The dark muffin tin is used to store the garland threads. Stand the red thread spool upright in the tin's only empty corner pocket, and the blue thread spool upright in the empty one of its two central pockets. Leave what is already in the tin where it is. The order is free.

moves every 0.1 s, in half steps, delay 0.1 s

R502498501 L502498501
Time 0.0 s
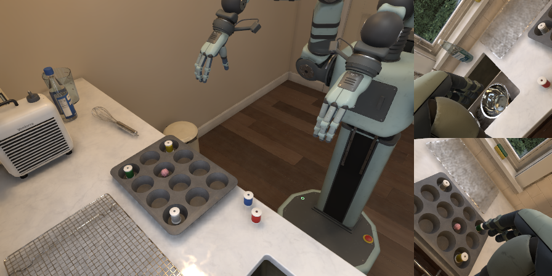C540 R499596439500600500429500430081t513490603i518589604m503590605r489590602e580544455 L560594370500600500572500570081t513510603i518411604m503411605r489410602e644546378

hold
Ri501500500r500491501 L504500501
R504500501m501500500r500464495 L504500501
Ri502500500m502500500r502447472
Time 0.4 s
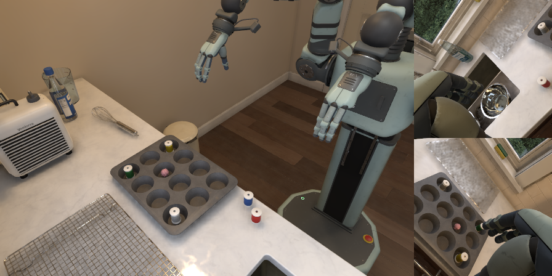C540 R499596439500600500429500430081t513490603i518589604m503590605r489588603e579544455 L560594370500600500572500570081t513510603i518411604m503411605r489410602e644546378

Rr502458456
Rr502482465
R502498501r501497483
Rr500499494
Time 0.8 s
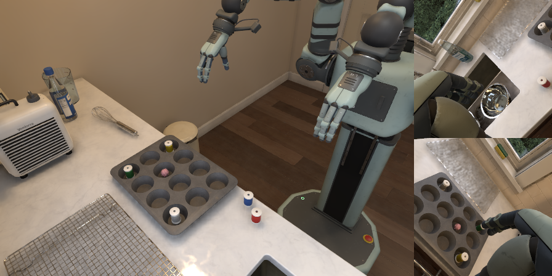C540 R500596439500600500429500430081t513490603i520589604m505590605r491534563e580544455 L560594370500600500572500570081t513510603i518411604m503411605r489410602e644546378

Rr500500495
Re502496508
Re506490523
Re508488534
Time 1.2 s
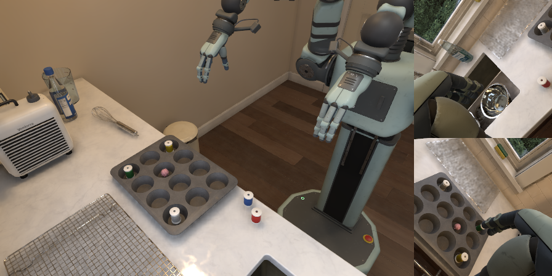C540 R499596439500600500429500430081t513489603i520589604m505590605r491534556e580544456 L560594370500600500572500570081t513510603i518411604m503411605r489410602e644546378

Re509488537
R508504488t500503501i500494501m500497500
R514514464500498500500t500507501i500490501m500493500e509502489
R519526438500496500500t500510501i500489500m500490500
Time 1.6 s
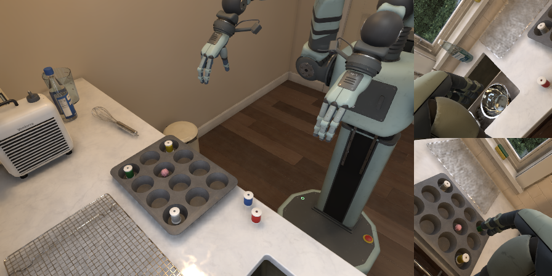C540 R500596438500600500429500430081t513490603i520587605m505589605r491534556e582542462 L560594370500600500572500570081t513510603i518411604m503411605r489410602e644546378

R525536418499494502500t500510500i500494500m500489500
R530540412499494502500i500496500m500494500e513514458
R532544408500494500500t500504500i500496500m500495500e512516460
R531544410500494500500t500504500i500498500m500498500e506512473
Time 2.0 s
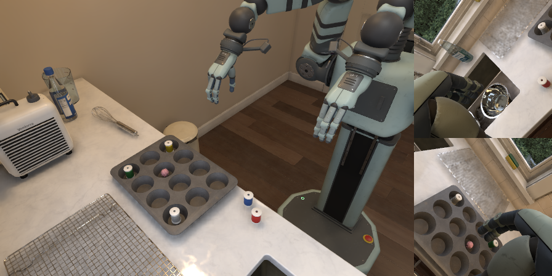C540 R505605419500600500432500427061t513502604i520576605m505577605r491534556e585544454 L560594370500600500572500570081t513510603i518411604m503411605r489410602e644546378

R531546410500494500500t500514500i500494500m500494499r500500498e497506486
R531546410t500502500i500499500m500498500r501500500e488504492
R528546411497496501500r500500501e481506489
R527546412499494502500r500500501e471510486
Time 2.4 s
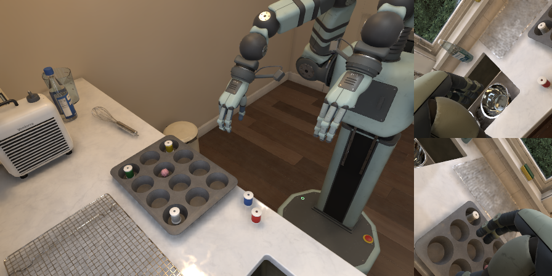C540 R512616399500600501434501424050t513509605i520572605m505573605r492534555e585546450 L560594370500600500572500570081t513510603i518411604m503411605r489410602e644546378

R530550412500494500500e463512483
R530552412499494502500e458518477
R528554415499494502500e454524472
R528558418498494499500e450532467
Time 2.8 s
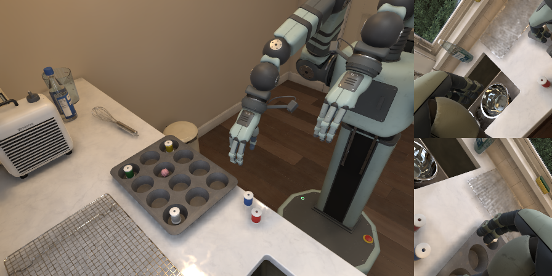C540 R517626382500600501438500422055t513506604i520573605m505573605r492534556e578548447 L560594370500600500572500570081t513510603i518411604m503411605r489410602e644546378

R526560421498494499500e449540461
R522562431499496502500e453544459
R519564443499498502500e463546458
R515560459e468542465
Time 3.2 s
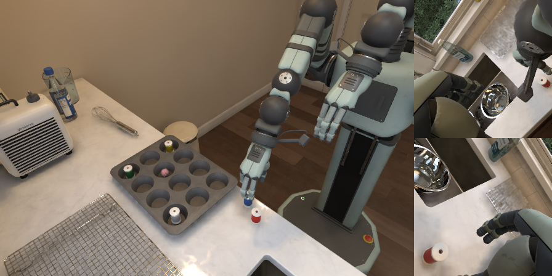C540 R522641362500600500441500419055t513506604i520573605m505573605r492534556e568556439 L560594370500600500572500570081t513510603i518411604m503411605r489410602e644546378

R509548479e476534475
R504530493
R502512501
hold
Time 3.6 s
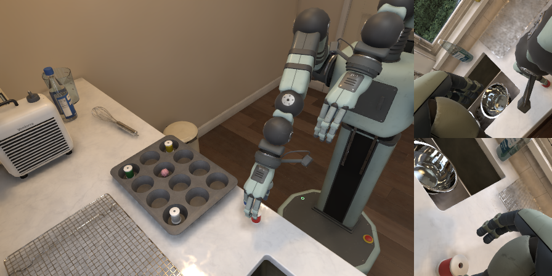C540 R524650358500600500441500419055t513506604i520573605m505573605r492534556e563563433 L560594370500600500572500570081t513510603i518411604m503411605r489410602e644546378

R501498503500498500500
hold
hold
hold
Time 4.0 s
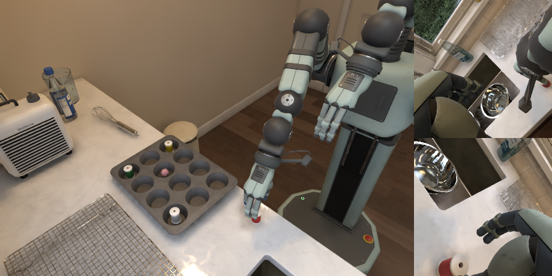C540 R524650358500600500442500418055t513506604i520573605m505573605r492534556e563563433 L560594370500600500572500570081t513510603i518411604m503411605r489410602e644546378

hold
R504498505
hold
hold
hold
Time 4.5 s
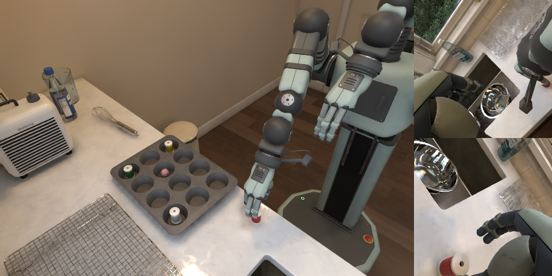C540 R524650358500600500442500418055t513506604i520573605m505573605r492534556e563563433 L560594370500600500572500570081t513510603i518411604m503411605r489410602e644546378

R498516506t500504500i500496500m500497500
R498534511t500508500i500493500m500493500
R499540512t500510500i500490500m500490500
R500536507t500511500i500489500m500489500
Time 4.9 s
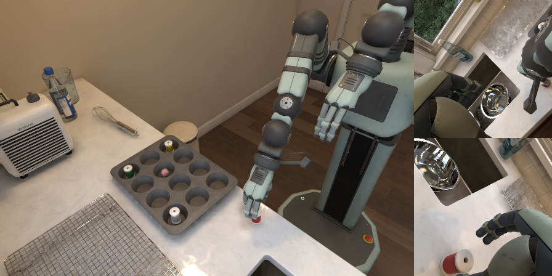C540 R524654359500600500442500419048t513509604i520569605m505570605r492534556e562564433 L560594370500600500572500570081t513510603i518411604m503411605r489410602e644546378

R502528504t500511500i500489500m500489500
R502516501t500510500i500495500m500495500
R502508501t500503500i500495500m500495500
Rt500503500m500496500
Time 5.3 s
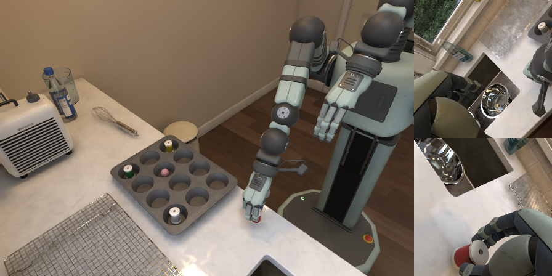C540 R524660360500600500442500418025t513520605i520557605m505558605r492534556e560567431 L560594370500600500572500570081t513510603i518411604m503411605r489410602e644546378

Rt500501499m500498499r500500499
Rt499500500m500499500r500500499
Rt500501500i500499500m500499500r500501500
Rt500502500r500500499
Rt501500500m501500500r500500501
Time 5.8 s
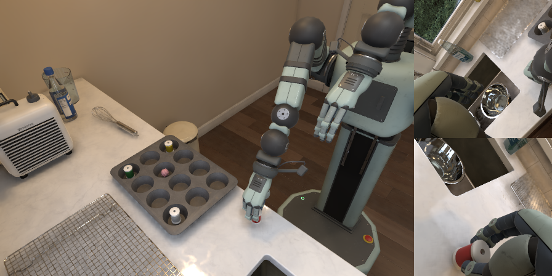C540 R524661360500600500442500419017t513524604i520554605m505554605r492534555e560567431 L560594370500600500572500570081t513510603i518411604m503411605r489410602e644546378

Rt500501500m501500500
R501496503
R501478503
R499456504500502500500m499500500
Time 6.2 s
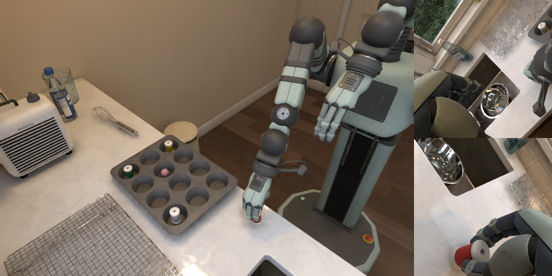C540 R523660360500600500442500419016t513525604i520554605m506554605r492534556e560567431 L560594370500600500572500570081t513510603i518411604m503411605r489410602e644546378

R493436514500506500500
R481426528500508500500
R460440553500510500500
R440466576500512500500
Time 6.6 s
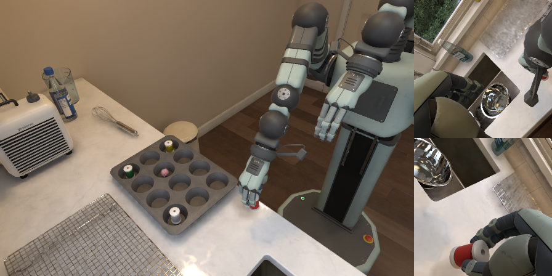C540 R520646364500600500438500421016t513525604i520554605m505554605r492534556e562561436 L560594370500600500572500570081t513510603i518411604m503411605r489410602e644546378

R432486584500514500500
R431498586500514500500
R438506579500510500500
R447514568502508501500
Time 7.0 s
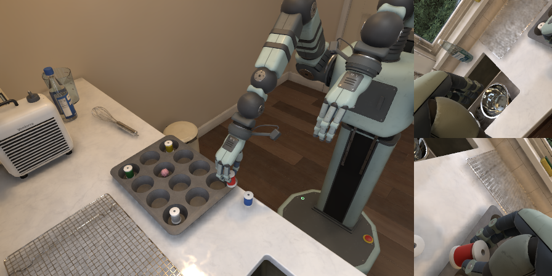C540 R505644382500600500431500428016t513525604i520554605m505554605r492534556e557555447 L560594370500600500572500570081t513510603i518411604m503411605r489410602e644546378

R463522548502506501500
R481526528
R492516512
hold
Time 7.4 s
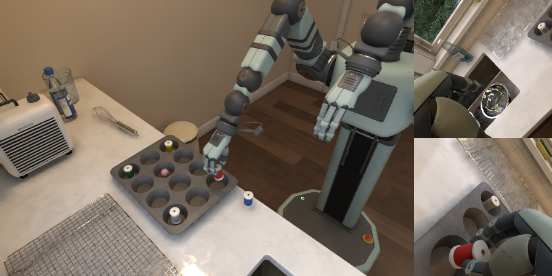C540 R498648391500600500429500430016t513525604i520554605m505554605r492534556e551556451 L560594370500600500572500570081t513510603i518411604m503411605r489410602e644546378

R502498501
hold
hold
R503498499
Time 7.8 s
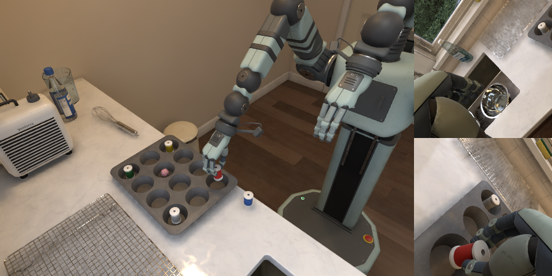C540 R498649391500600500429500430016t513525604i520554605m505554605r492534556e551557452 L560594370500600500572500570081t513510603i518411604m503411605r489410602e644546378

R503502499
R503518499
R500534500
R500540500
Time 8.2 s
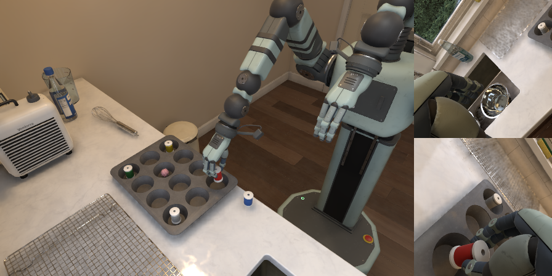C540 R498652391500600500429500430016t513525604i520554605m505554605r492534556e550557451 L560594370500600500572500570081t513510603i518411604m503411605r489410602e644546378

R500536500
R502528501
R503518502
R503508502
